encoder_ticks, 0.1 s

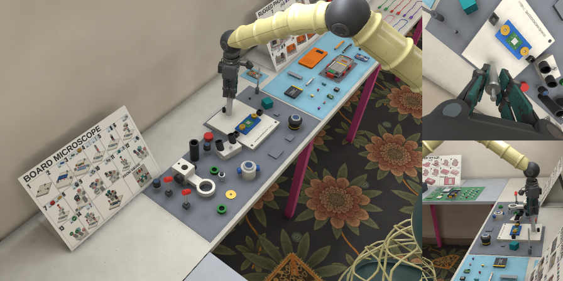R joints 126 2 -27 79 27 -54 148, 851 -465 146, -1 2 -100, 4 100 2, 22. Torso joints 577. Camera 677 793 1204, 13 -67 -73, -98 -20 0
3480,2068,1741,2943,2352,1434,3730,22,577

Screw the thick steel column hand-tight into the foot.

3463,2037,1697,2943,2409,1418,3902,12,578
